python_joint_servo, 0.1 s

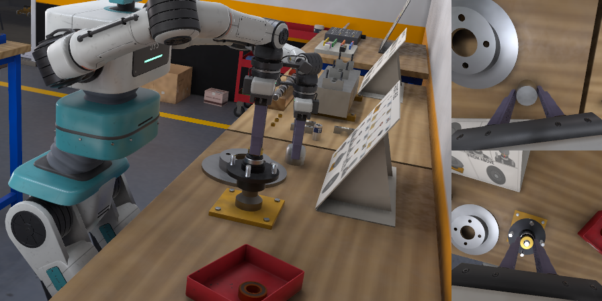R joints 118 16 -108 94 -64 80 61, 433 -35 162, 0 0 -100, 18 -98 0, 34. L joints 84 62 -89 99 -94 86 -130, 462 344 35, 0 0 -100, -22 98 0, 57. Torso joints 307. Base. Camera 734 -1310 625, -26 90 -35, 94 31 10
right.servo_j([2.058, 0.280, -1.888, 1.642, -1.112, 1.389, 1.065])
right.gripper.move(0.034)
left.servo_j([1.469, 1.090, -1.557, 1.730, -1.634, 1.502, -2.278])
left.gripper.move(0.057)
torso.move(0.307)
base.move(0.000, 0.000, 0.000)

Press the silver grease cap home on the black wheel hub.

right.servo_j([2.056, 0.279, -1.889, 1.655, -1.115, 1.378, 1.076])
right.gripper.move(0.020)
left.servo_j([1.469, 1.091, -1.557, 1.729, -1.633, 1.502, -2.279])
left.gripper.move(0.043)
